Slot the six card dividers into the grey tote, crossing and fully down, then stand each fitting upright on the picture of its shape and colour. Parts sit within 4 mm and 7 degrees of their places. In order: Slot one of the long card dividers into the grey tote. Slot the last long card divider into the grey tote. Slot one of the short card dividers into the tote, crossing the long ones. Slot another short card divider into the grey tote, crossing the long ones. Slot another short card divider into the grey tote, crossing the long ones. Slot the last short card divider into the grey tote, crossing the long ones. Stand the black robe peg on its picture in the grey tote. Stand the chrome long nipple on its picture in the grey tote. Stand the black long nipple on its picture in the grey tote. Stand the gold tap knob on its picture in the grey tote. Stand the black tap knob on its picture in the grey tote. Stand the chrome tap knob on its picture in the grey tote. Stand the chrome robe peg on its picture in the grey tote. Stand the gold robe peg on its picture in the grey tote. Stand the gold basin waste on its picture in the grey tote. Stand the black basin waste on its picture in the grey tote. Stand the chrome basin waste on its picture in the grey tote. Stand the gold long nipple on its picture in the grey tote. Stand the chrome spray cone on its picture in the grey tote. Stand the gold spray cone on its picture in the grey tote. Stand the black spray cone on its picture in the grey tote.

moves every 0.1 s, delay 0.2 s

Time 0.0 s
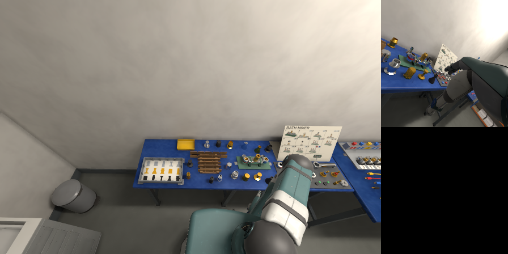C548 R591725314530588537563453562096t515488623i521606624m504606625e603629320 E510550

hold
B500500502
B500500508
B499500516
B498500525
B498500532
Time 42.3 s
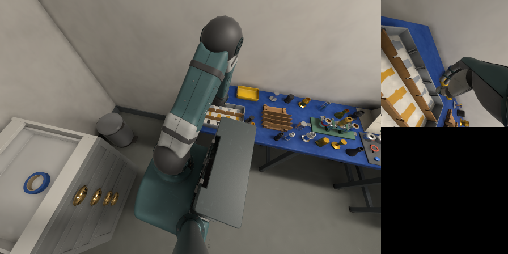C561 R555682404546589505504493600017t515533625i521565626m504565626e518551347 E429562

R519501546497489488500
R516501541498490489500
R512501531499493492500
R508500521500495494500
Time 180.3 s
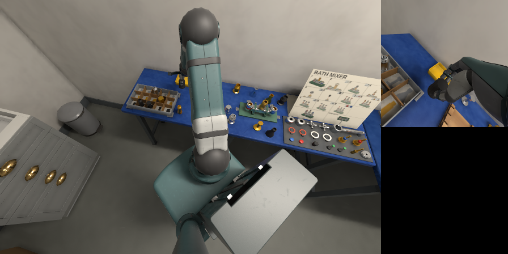C561 R483672435487599500500500600034t515522624i522571625m504570625e503551354 E462562

R443500486500489500500
R443500486500489500500
R443500485500490501500
R443499485500490501500
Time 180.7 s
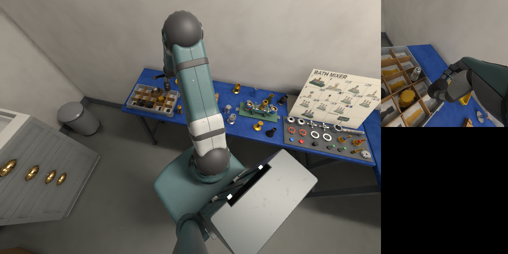C561 R459672430487599498483500599034t515522624i522571625m504570625e493551352 E462562

R443499485500490500500
R444500485500490500500
R445501485500490500500
R447502486500491500500
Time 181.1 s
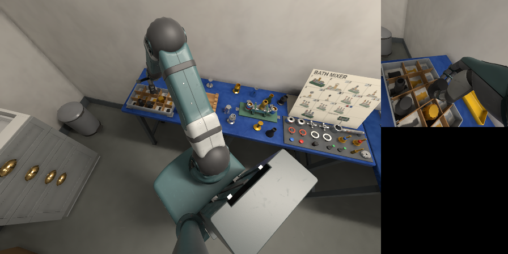C561 R436672424487599496468500595034t515522624i522571625m504570625e483554350 E462562

R450505487500492501500
R456509489500493501500
R463514490500494501500
R473517492500496500500
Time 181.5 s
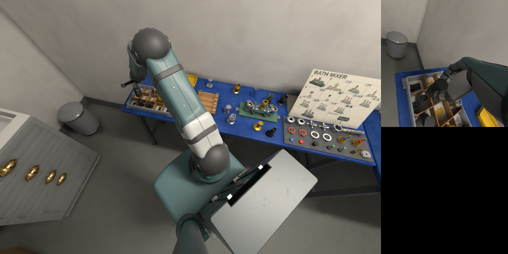C561 R414673419488599494456500590034t515522624i522571625m504570625e473559348 E462562

R484518495
R493514498500499501500
R498507499
hold
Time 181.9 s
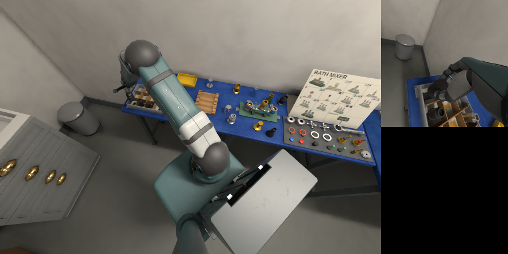C561 R402680416488599493450500587034t515522624i522571625m504570625e467567349 E462562

hold
R502508501t502515497i499489497m501494498
R503518502499501500500
R502524501
